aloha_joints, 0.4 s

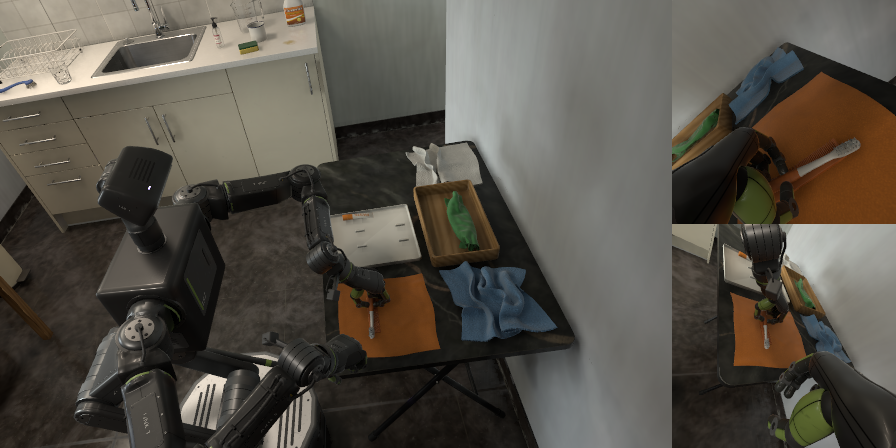R joints 79 70 -68 116 97 -66 -9, 429 -227 119, 0 0 -100, 58 81 0, 28, tips 15 25 125, 24 68 126, 6 68 125, -10 40 66, -21 39 59. L joints 81 23 -92 106 44 -85 88, 497 27 8, 0 1 -100, -100 -4 0, 3, tips 18 -32 107, 20 -54 108, 7 -45 63, -10 -43 56, -22 -42 51. Torso joints 255. Base. Camera 546 -771 1029, -10 74 -66, 99 0 -15
[1.420, 0.404, -1.608, 1.849, 0.759, -1.484, 1.538, 0.03, 0.018, -0.032, 0.107, 0.020, -0.054, 0.108, 0.007, -0.045, 0.063, -0.010, -0.043, 0.056, -0.022, -0.042, 0.051, 1.384, 1.221, -1.187, 2.031, 1.700, -1.146, -0.163, 0.30, 0.015, 0.025, 0.125, 0.024, 0.068, 0.126, 0.006, 0.068, 0.125, -0.010, 0.040, 0.066, -0.021, 0.039, 0.059, 0.255, 0.000, 0.000, 0.000]

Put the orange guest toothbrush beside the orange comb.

[1.414, 0.392, -1.607, 1.838, 0.755, -1.503, 1.561, 0.00, 0.018, -0.035, 0.105, 0.020, -0.048, 0.104, 0.007, -0.045, 0.063, -0.011, -0.042, 0.056, -0.022, -0.042, 0.051, 1.384, 1.221, -1.187, 2.031, 1.700, -1.146, -0.164, 0.30, 0.015, 0.025, 0.125, 0.024, 0.068, 0.126, 0.006, 0.068, 0.126, -0.010, 0.041, 0.065, -0.021, 0.039, 0.059, 0.255, 0.000, 0.000, 0.000]
